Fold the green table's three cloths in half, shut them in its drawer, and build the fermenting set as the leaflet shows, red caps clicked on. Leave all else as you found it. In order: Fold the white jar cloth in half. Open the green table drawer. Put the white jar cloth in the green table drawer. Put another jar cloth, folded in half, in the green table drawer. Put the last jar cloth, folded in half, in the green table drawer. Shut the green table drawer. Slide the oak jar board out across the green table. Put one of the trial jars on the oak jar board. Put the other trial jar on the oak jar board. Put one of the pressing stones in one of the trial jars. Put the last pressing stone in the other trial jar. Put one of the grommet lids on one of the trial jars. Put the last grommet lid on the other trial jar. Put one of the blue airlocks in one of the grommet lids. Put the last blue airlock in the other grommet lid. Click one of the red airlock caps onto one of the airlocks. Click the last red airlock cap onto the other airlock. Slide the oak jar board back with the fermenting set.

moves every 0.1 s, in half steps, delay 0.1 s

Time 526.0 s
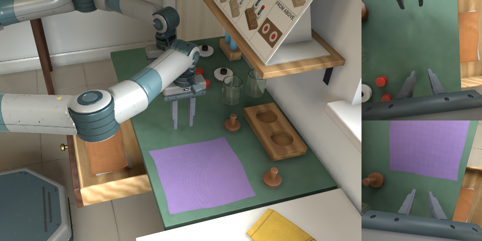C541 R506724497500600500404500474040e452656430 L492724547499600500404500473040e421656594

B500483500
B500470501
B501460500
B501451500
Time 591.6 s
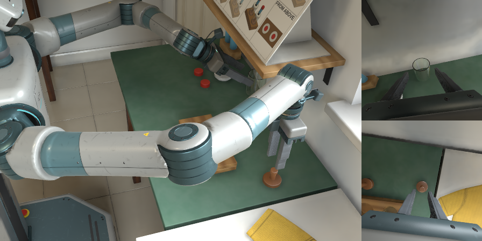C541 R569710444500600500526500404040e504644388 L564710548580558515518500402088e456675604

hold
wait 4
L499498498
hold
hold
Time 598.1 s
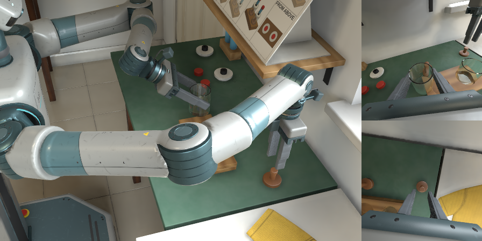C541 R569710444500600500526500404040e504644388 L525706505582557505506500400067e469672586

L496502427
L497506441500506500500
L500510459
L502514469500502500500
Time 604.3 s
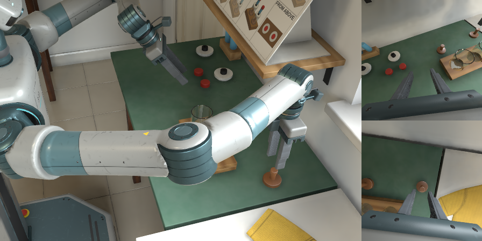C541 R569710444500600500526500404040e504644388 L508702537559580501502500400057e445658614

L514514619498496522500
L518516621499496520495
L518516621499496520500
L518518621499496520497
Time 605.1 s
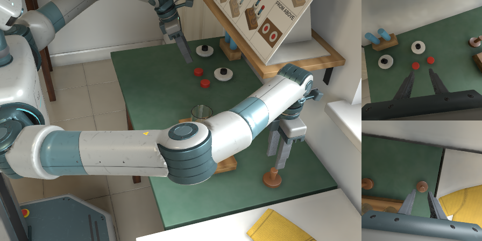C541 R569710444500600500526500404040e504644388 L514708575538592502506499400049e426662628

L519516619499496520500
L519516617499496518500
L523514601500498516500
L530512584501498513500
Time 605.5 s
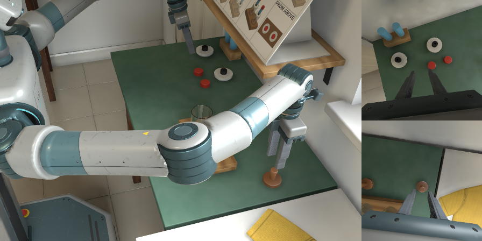C541 R569710444500600500526500404040e504644388 L517711594527596501509499400044e424663629

L533512571501498511500
L535512565501498511500
L536512561501500511500
L536512561501500511500
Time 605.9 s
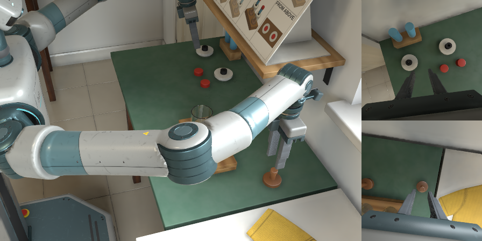C541 R569710444500600500526500404040e504644388 L523713606520598501509499400044e427663627

L536512561501500511500e550496468
L534512559500500508500e550492468
L526506542500500506500e538496473
hold
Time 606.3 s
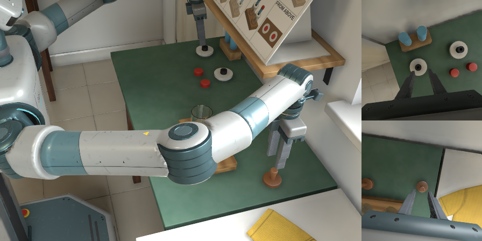C541 R569710444500600500526500404040e504644388 L529715615514599500509499400044e434663623

hold
hold
hold
hold
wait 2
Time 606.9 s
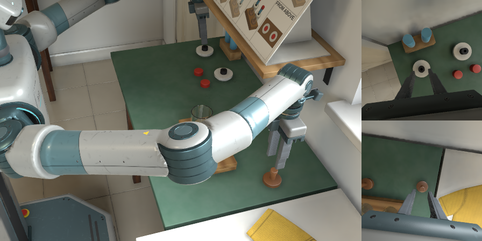C541 R569710444500600500526500404040e504643388 L530716617513599501509500400044e436662621

hold
L499498498
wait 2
R500512500
R502526499500500500497
R504538499
R504542499
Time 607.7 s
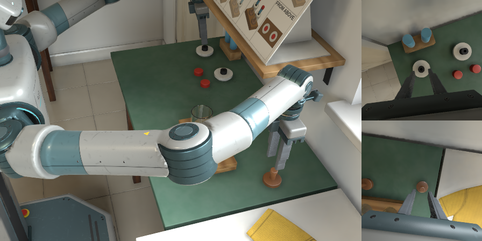C541 R569711444500600500526500404038e505644388 L530716617513599501509500400044e437663621

R502538501
R500534500
R498528499
R499526498
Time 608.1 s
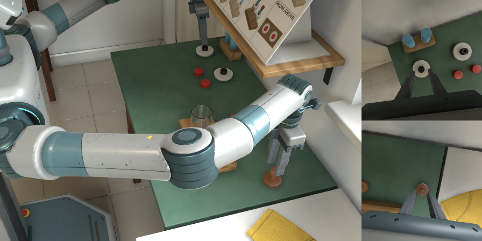C541 R570718444500600500526500404037e506648388 L530716617513599501509500400044e437663621

R499518498
hold
R498502499
hold
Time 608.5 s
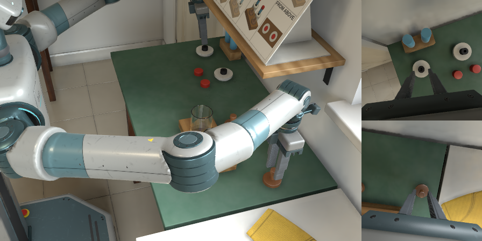C541 R570721444500600500526500404037e506649388 L530716617513599501509500400044e437663621

hold
R498498499500500500492
hold
R498498499500500500492
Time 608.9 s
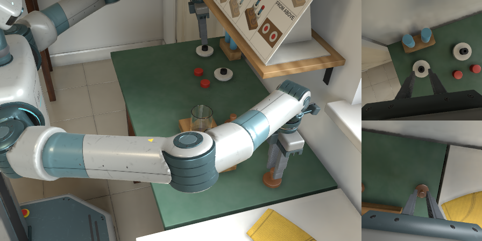C541 R570721444500600500526500404029e506649388 L530716617513599501509500400044e437663621

hold
R498498499500500500492
hold
R498498499500500500492
hold
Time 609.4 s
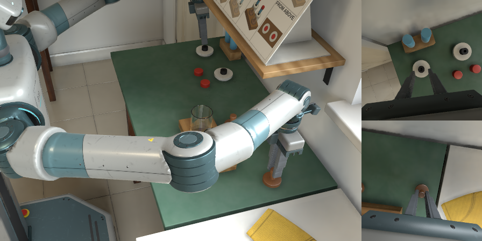C541 R570721444500600500526500404021e506649388 L530716617513599501509500400044e437663621

hold
R494486498
R492474498
R492462498
R488456497
R470448496
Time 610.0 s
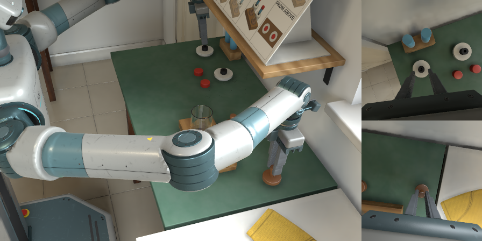C541 R569718444500600500526500404021e505648387 L530716617513599501509500400044e437663621

R448438495
R431428494e474458464
R423426494e470454463
R421424494
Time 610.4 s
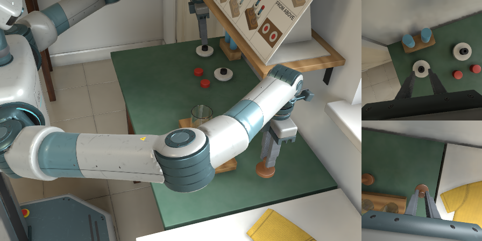C541 R562708443501600500526500404021e503643383 L530716617513599501509500400044e437663621

R420428498
R415436515
R410444536
R405450554
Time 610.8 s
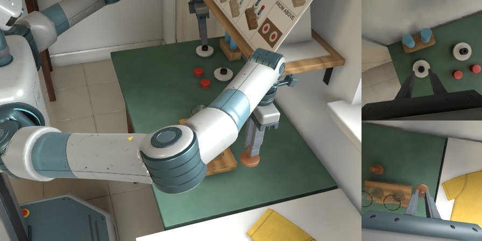C541 R549698444500600500526500404021e498636377 L530716617513599501509500400044e437663621

R407456564
R418470569e500470531
R433488573e506476541
R443500576
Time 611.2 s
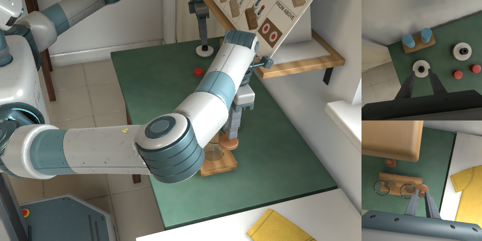C541 R534691456500600499526499404021e496630380 L530716617513599501509500400044e437663621

R452506572
R465504553
hold
hold
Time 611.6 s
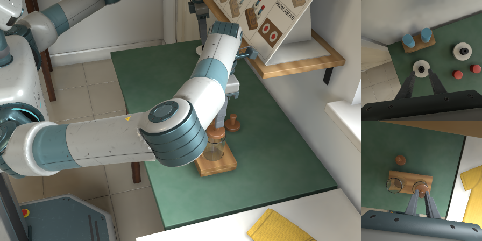C541 R529692465500600499526499404021e497628385 L530716617513599501509500400044e437663621

hold
R498498499
hold
R498498499
R498508499
R499518498
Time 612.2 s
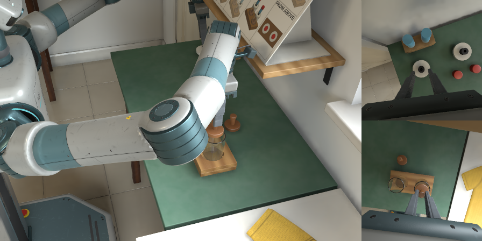C541 R528692466500600500526500404021e498628386 L530716617513599501509500400044e437663621

R497526497
R497530497
R497540497
R499550498e511524499
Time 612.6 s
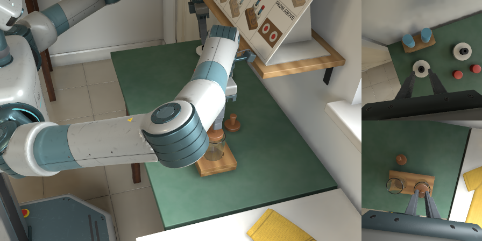C541 R528696466500600500526500404021e499630386 L530716617513599501509500400044e437663621

R499556498e511524499
R498560499e511526499
R498560499
R498560499
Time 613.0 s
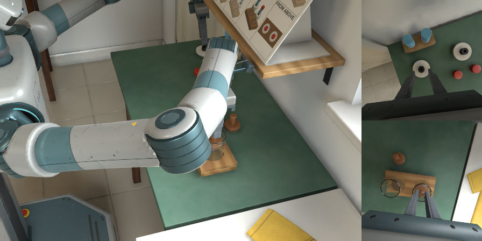C541 R528705466500600500526500404021e500633385 L530716617513599501509500400044e437663621

R498548499
R499534498
R499518498
hold
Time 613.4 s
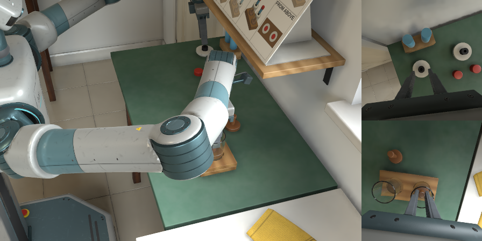C541 R528713466500600499526500404021e501637385 L530716617513599501509500400044e437663621

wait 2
R498498499
hold
R498498499
R498502499
R498506499
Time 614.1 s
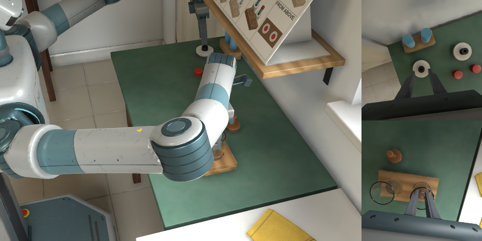C541 R528715466500600500526500404021e502638385 L530716617513599501509500400044e437663621

hold
hold
hold
hold
R499502498
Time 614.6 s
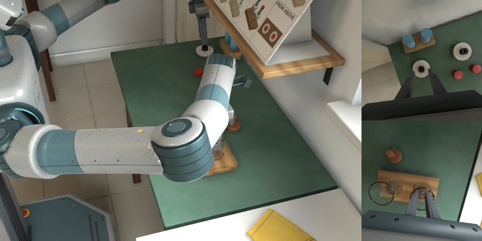C541 R528715466500600500526500404021e502639385 L530716617513599501509500400044e437663621

R499504498
hold
hold
R499504498500500500510
R499504498500500500506
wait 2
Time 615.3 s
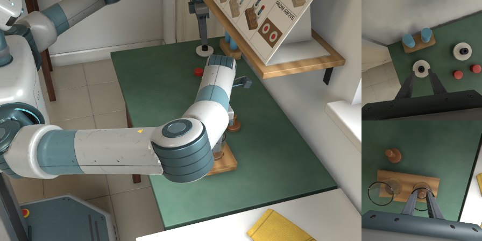C541 R528716466500600500526500404027e502639385 L530716617513599501509500400044e437663621

R498498499
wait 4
R499498498
hold
hold
R499488496
R499478496
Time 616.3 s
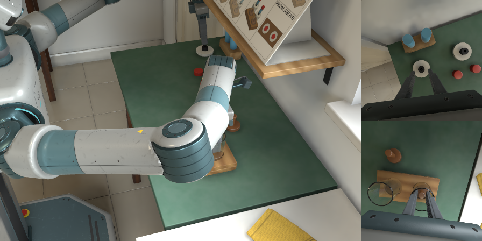C541 R528716466500600500526500404027e502639385 L530716617513599501509500400044e437663621

R499470498
R499466498
R498458499
R498448499e493476504
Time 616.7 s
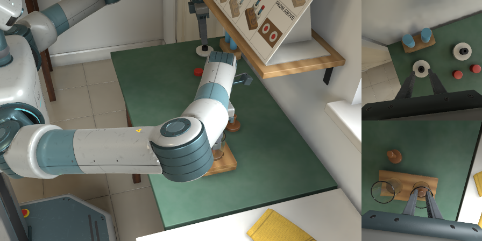C541 R528713465500600500526500404027e501638385 L530716617513599501509500400044e437663621

R499442498e490470506
R499442498
R498458499
hold
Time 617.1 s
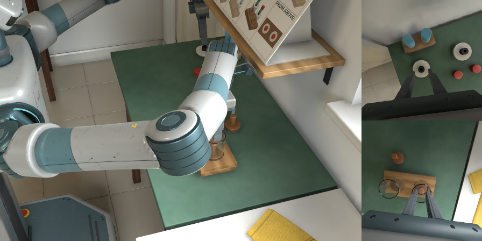C541 R528704465500600500526500404027e500633385 L530716617513599501509500400044e437663621

hold
hold
hold
R518492527503500488504
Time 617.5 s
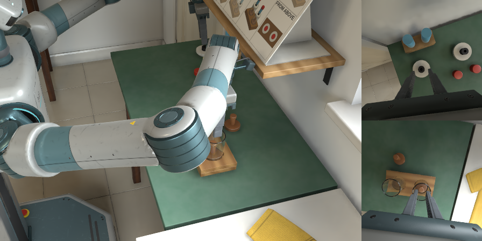C541 R528702465500600500526500404027e499632385 L530716617513599501509500400044e437663621

R536486559506500477507
R552482584509500467500
R556482593509500465500
R548496591510500471500e513490568
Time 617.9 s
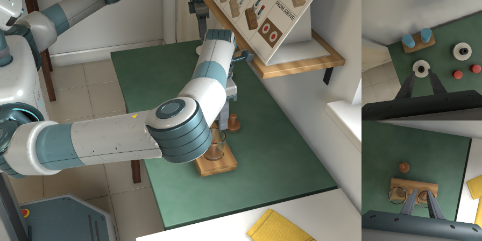C541 R534700474511599503526500404034e500631390 L530716617513599501509500400044e437663621

R537512586508500477504
R531526580506500483500
R527532579504500486500
R525536579503500488500
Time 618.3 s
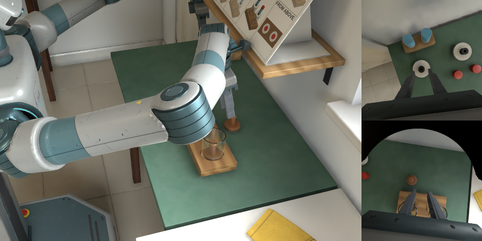C541 R541702488523597506526500403038e502629401 L530716617513599501509500400044e437663621

R525536577503500488500
R520536559
R515538537503498495503
R511538521
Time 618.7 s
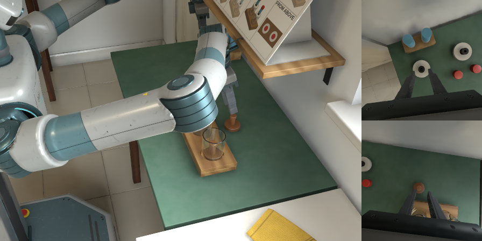C541 R544708500528596507526499403038e505632412 L530716617513599501509500400044e437663621

R507538512
R506526508
R503514505501500498500
hold
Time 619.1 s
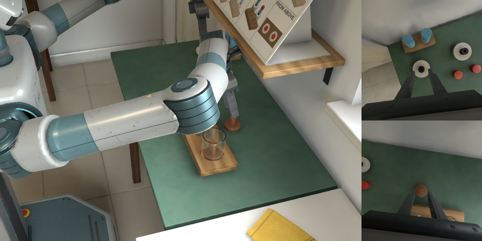C541 R546713502529595508527500404041e507636415 L530716617513599501509500400044e437663621

hold
hold
R502514499500500500497
R506528500500500500495
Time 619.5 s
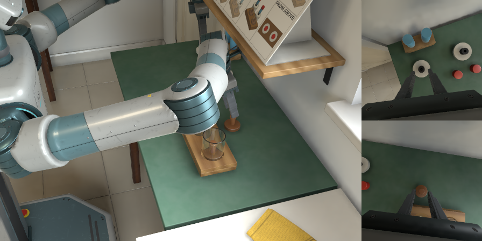C541 R546714503529595508527500404038e507637415 L530716617513599501509500400044e437663621

R510540503
R510542503
R506532502
hold
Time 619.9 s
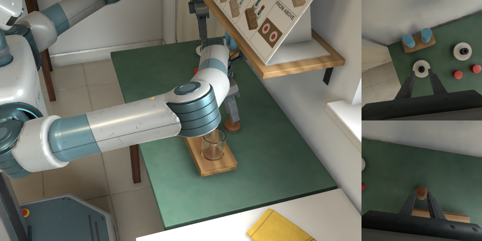C541 R548720503529595508527500404036e508640416 L530716617513599501509500400044e437663621

hold
hold
hold
R499498498500500500492
hold
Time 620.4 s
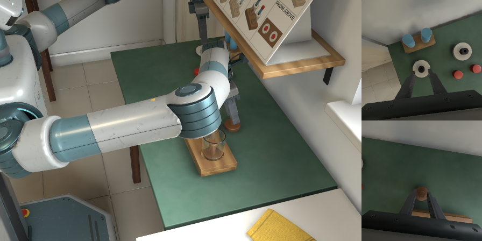C541 R548722503529595508527500404036e508641417 L530716617513599501509500400044e437663621

R499498498500500500492
hold
R499498498500500500492
hold
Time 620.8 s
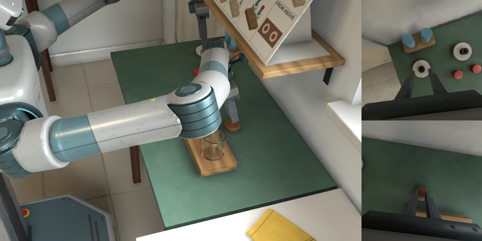C541 R548722503529595508527500404021e508641417 L530716617513599501509500400044e437663621

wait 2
R497486497e496490499
R493474496
R488464497
R485458496
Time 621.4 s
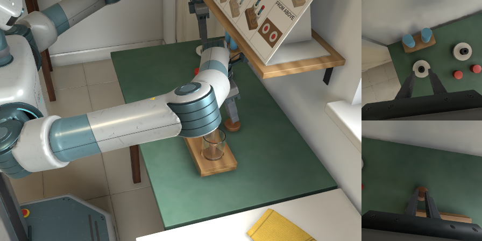C541 R548721503529595508527500404021e508640416 L530716617513599501509500400044e437663621

R481448493
R480438491
R478430488
R476426488
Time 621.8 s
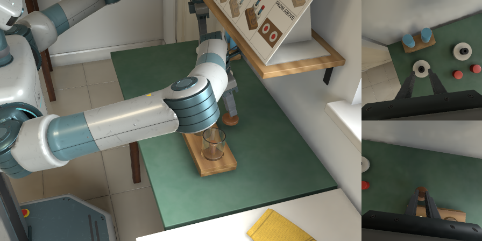C541 R545713503529595508527500404021e506635415 L530716617513599501509500400044e437663621

R476424488
R474426487
R467434483499500504500
R456442480498500506500e483468485
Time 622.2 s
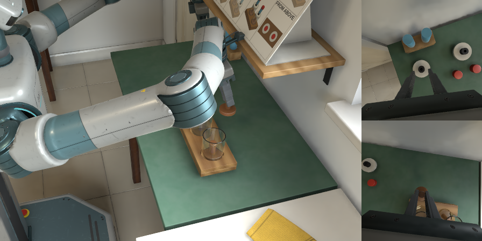C541 R542702501529595508527500404021e504629413 L530716617513599501509500400044e437663621

R448448476497500510500e484468483
R444454475497500510500
R441470472497500512500
R439490474497500512500
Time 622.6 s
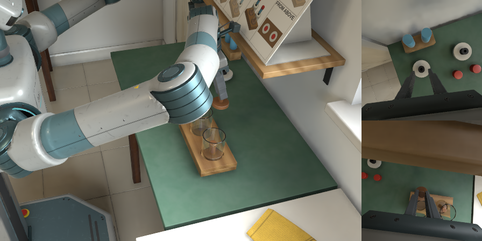C541 R535693498525596507527500404021e501624410 L530716617513599501509500400044e437663621

R435504471496500514500
R439508474497500512500
R454508480497500510500
hold
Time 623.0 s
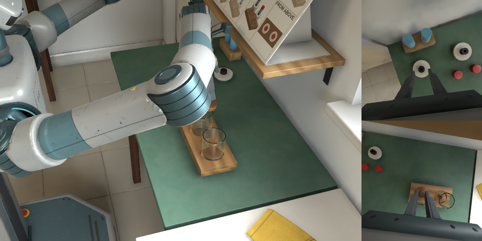C541 R525693494519598505527500404021e500623406 L530716617513599501509500400044e437663621

hold
R495498497
hold
hold
